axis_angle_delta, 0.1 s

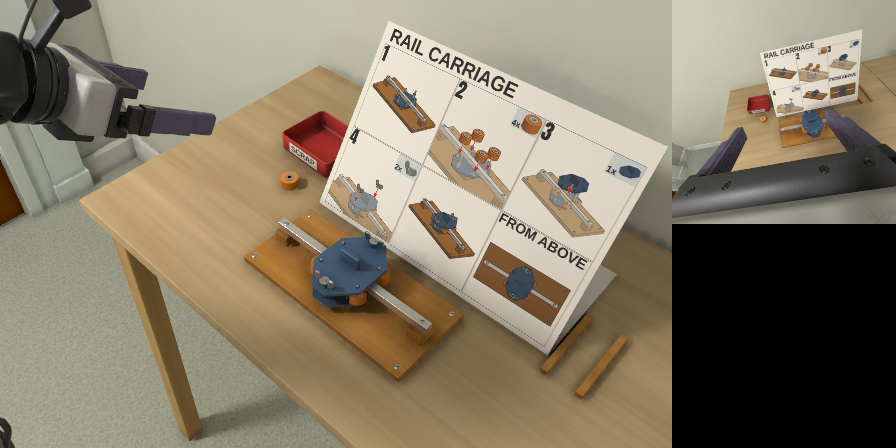R 585 151 359, 85 1 -53, 5 -100 5, 110. Base. Camera 342 -378 748, 47 52 -71, 75 -66 0

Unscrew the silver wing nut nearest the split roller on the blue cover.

position: -0.1 -0.1 0.1; rotation: 0.43 -0.90 0.05 0.1
base: 0.8 1.4 0.0
